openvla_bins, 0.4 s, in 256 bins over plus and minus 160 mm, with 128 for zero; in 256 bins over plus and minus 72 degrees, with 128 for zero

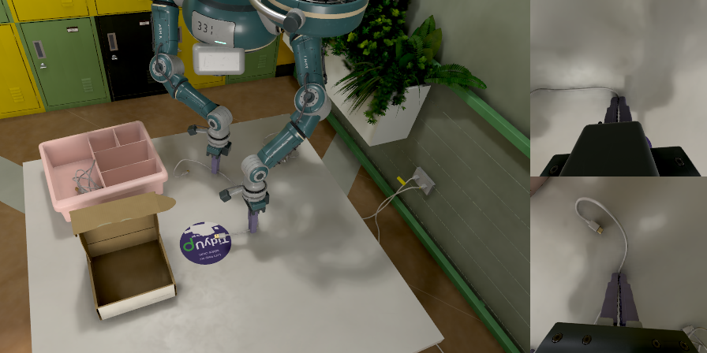R -164 -25 1376, -15 62 77, 32 -71 63, 3. L -37 150 1231, -5 74 67, 39 63 -67, 3. Camera 1762, 10 -68 -72

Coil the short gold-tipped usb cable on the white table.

125 127 129 128 128 128 1 133 130 127 128 128 128 0
